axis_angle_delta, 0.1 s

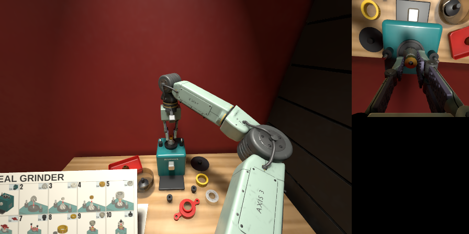R 702 214 215, 0 0 -100, -43 90 0, 23. Base. Camera 242 30 577, 83 29 -47, 33 -94 0

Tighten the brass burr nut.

position: 0.0 0.0 0.0; rotation: -0.01 -0.01 -1.00 4.3; gripper: 1.5
base: 0.0 0.0 0.0
